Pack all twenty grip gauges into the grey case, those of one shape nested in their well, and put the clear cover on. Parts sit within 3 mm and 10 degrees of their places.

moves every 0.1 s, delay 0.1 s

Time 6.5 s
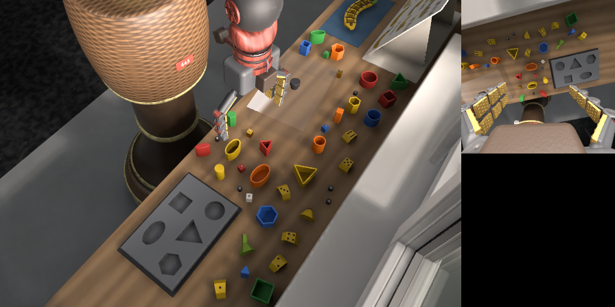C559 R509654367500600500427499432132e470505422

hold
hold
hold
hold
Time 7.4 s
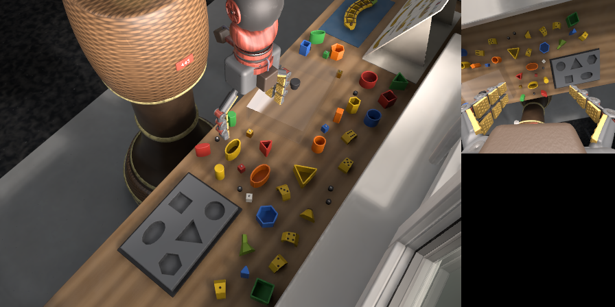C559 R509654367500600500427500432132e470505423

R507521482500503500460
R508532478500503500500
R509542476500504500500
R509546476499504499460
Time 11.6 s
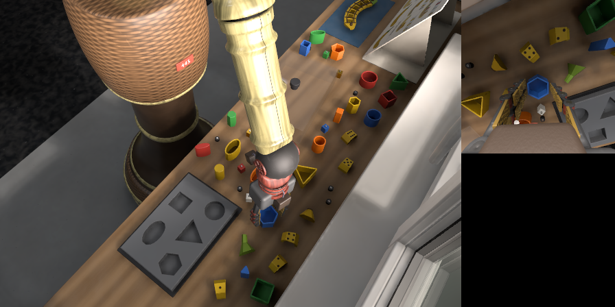C559 R521720340500600500418500443053e490561386

R500498501500500500460
R499499501500500500490
R499499501500500500490
R499497501500500500490
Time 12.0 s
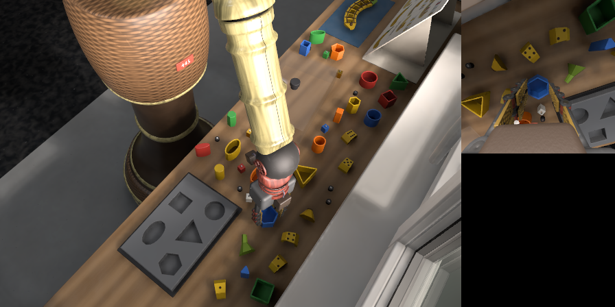C559 R521720340500600500418500443048e490561386

R499490501
R499480500
R498472499
R494469498
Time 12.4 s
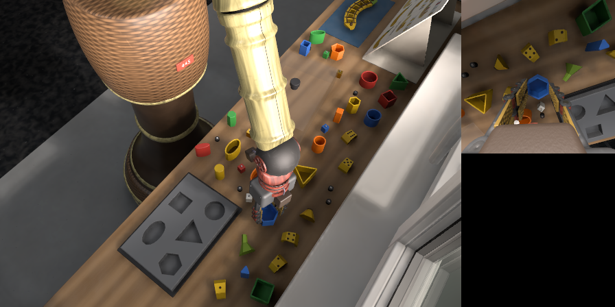C559 R521715340500600500418500443047e490558387

R483473492500502500500
R471479487500503500500
R460485481501504500500
R454487477500504500500
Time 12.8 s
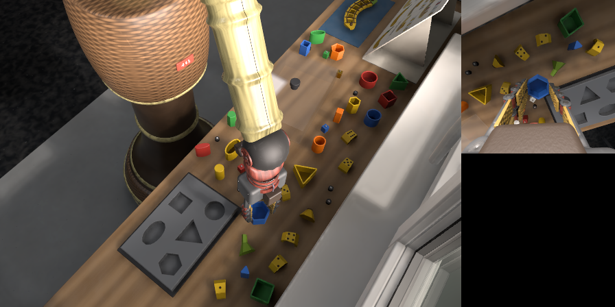C559 R512705336500600500416500446047e484550388

R451490476500505500500
R451492476500505501500
R452495476500505501500
R452497476500504501500
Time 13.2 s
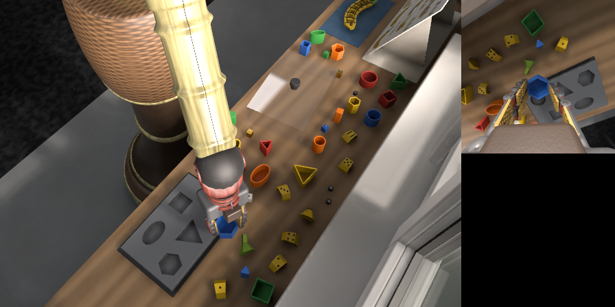C559 R493702326501600501412501452047e471547383

R452500477499504500500
R452501477499505500500
R454504479499505501500
R459507481500504501500
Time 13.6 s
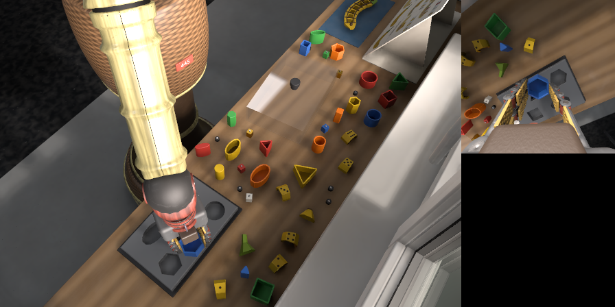C559 R473703315501600501409501458047e459549377

R470511486500503501500
R480513490499502501500
R491513496
R497512500
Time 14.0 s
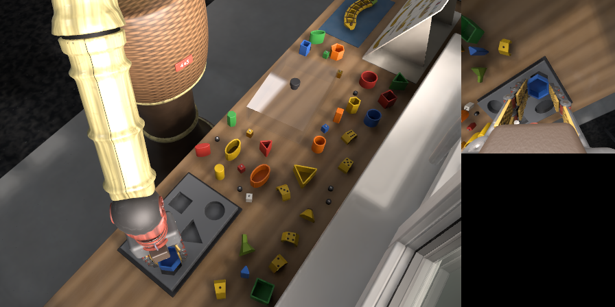C559 R461708309500600501408500461047e451555373

R500509502
R500505502
hold
hold
